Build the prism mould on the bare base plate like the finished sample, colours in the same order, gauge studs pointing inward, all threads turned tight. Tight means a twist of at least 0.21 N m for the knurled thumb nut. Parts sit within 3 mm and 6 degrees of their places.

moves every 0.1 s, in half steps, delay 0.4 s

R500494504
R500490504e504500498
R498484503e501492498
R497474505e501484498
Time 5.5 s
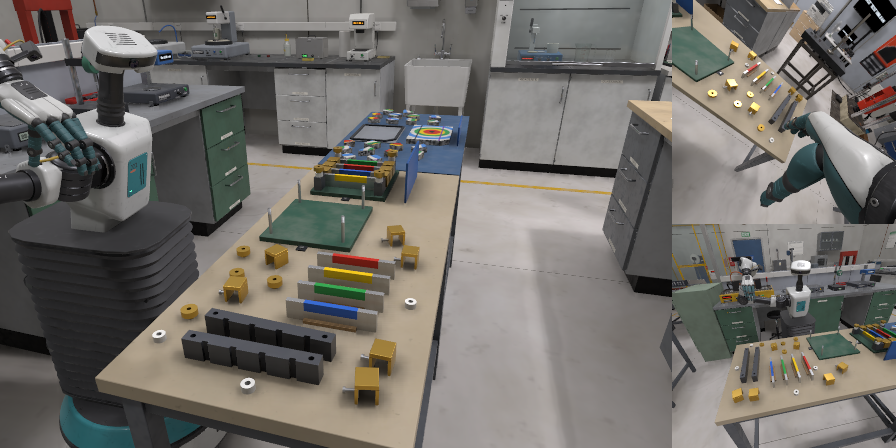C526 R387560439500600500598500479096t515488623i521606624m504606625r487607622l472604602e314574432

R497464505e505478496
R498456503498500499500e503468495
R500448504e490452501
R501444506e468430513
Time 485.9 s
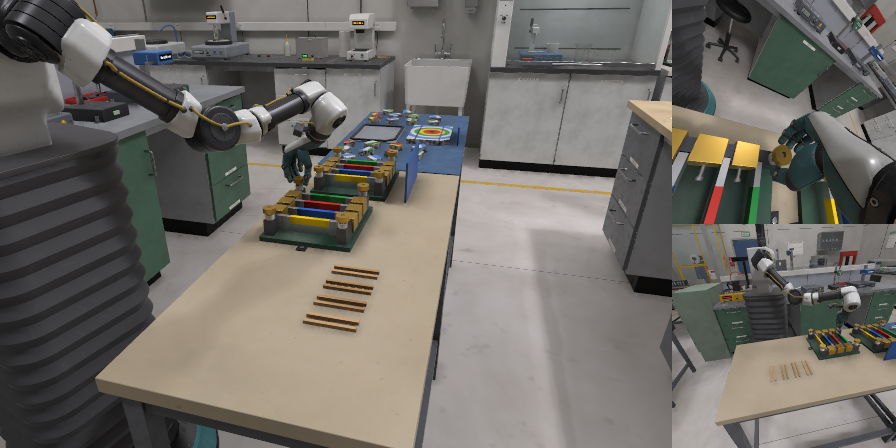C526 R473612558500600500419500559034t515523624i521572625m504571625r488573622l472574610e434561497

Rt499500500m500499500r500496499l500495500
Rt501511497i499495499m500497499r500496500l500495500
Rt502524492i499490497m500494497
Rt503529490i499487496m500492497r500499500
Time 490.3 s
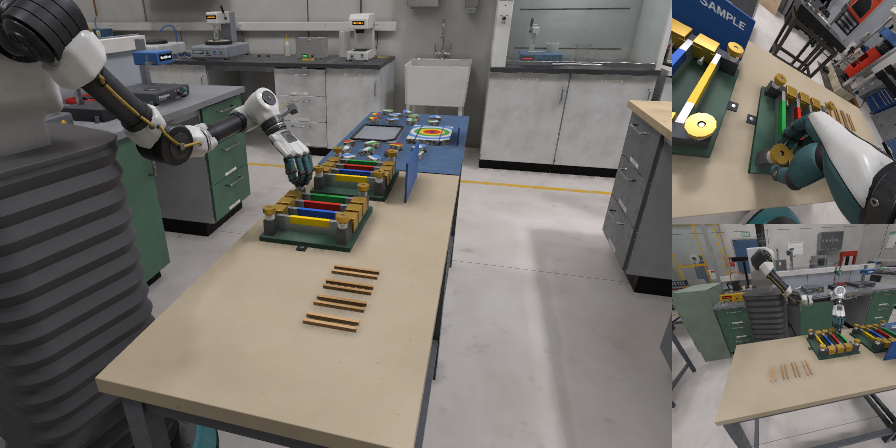C526 R473612558500600500585500447034t515523625i522571625m504571626r488567622l472570610e402571510

R497496498500400500500
R498496499500398500500i499500500
R498496499500396500500
R498496499502396501500
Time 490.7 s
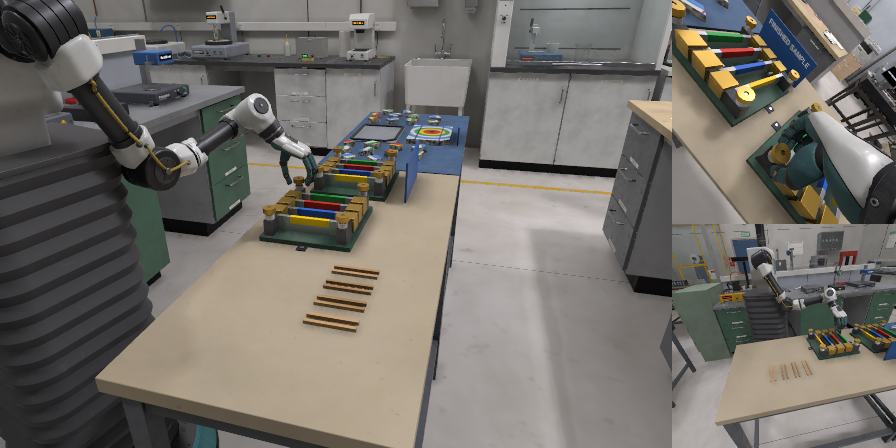C526 R473612558500600499599500515034t515522625i522571625m504572626r488572622l472574610e398581496

R498498499502398501500
R498498499500402500500
R498496499499404502500
R498496499499406502500
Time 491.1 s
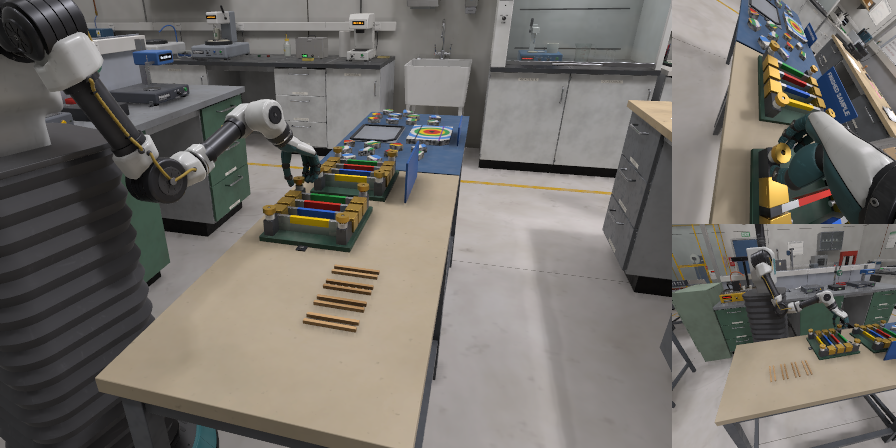C526 R473612558501600499564500577034t515522625i521571625m504572626r488572622l472574610e406584482

R498496499499410502500
R498498499499410502500
R500496500499410502500
R500496500501410503500
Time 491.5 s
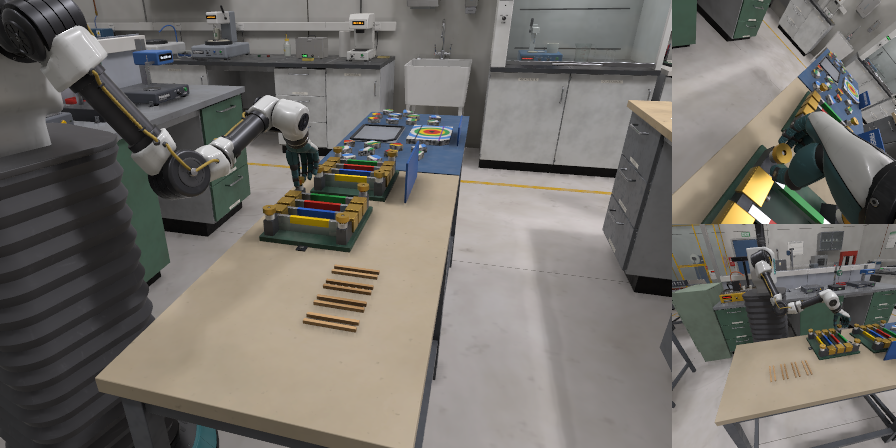C526 R473612558501600500501500600034t515522625i521571625m504572626r488572622l472574610e420579476

R498494499499418502500
R497494498500448500500
R496494500
hold
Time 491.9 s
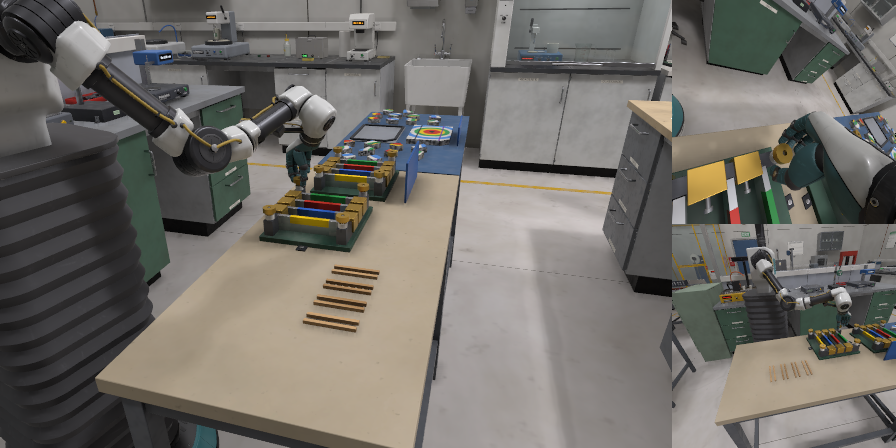C526 R473612558501600500442501581034t515522625i521571625m504572626r488572622l472574610e430569485

R498496496500500500500
hold
hold
Rt500506500i500495500m500494500r500494500l500495500
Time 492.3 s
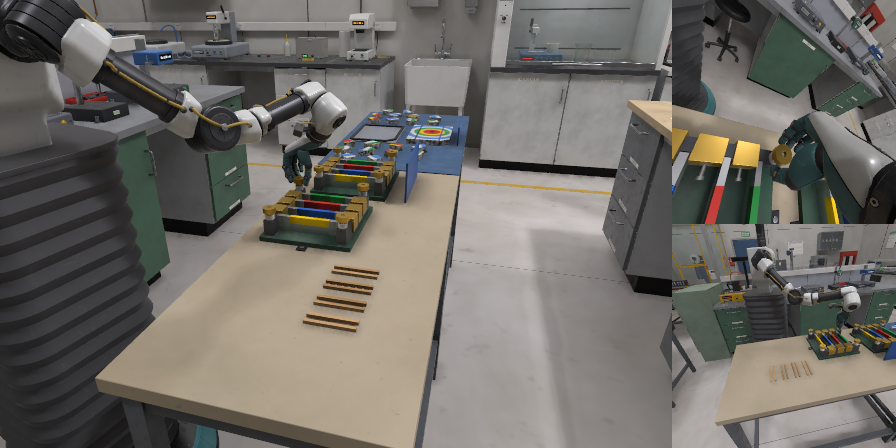C526 R473612558500600500420500559034t515522625i521571625m504572626r488572622l472574610e434561496

R497496501
Rt500505500i500495500m500494500r500494500l501495500
Rt500506498i500497499m500498498r500496500l501495500
Rt501513496i500494498m500497498
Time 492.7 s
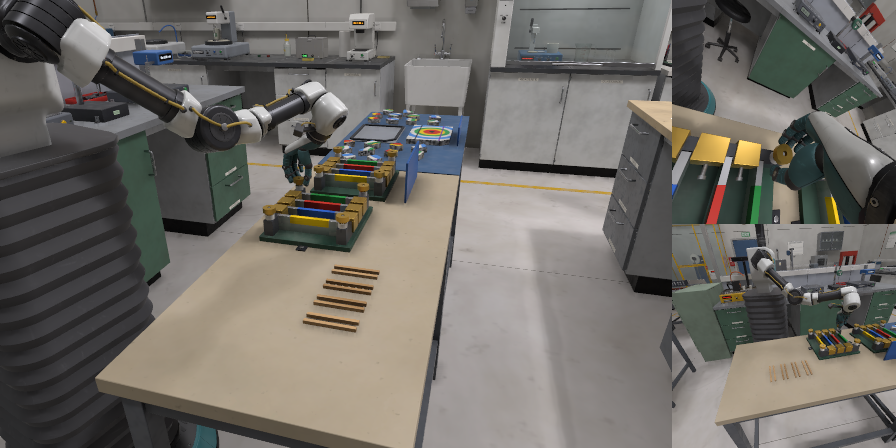C526 R473612558500600500420500559034t515522625i521571625m504571626r488572622l472574610e434561497

Rt501515496i500493498m500496498
Rt502516495i500491498m500494498
R496494500500506500500t502519494i499488497m500493498
R496496500500534500500
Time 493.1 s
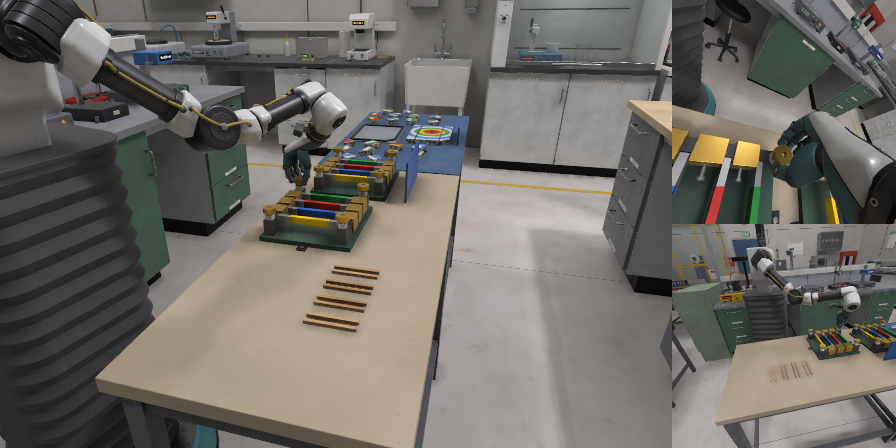C526 R473612558500600500419500559025t515528624i521568625m504568626r488565622l473567610e434561497

R496496500501564498500t502519494i499487497m500491498r500498500l500498500
R496496500501582498500t501519494i500488497
R498496499500588500500t501518495
R497496501500592500500t500516495i499490497m501493497
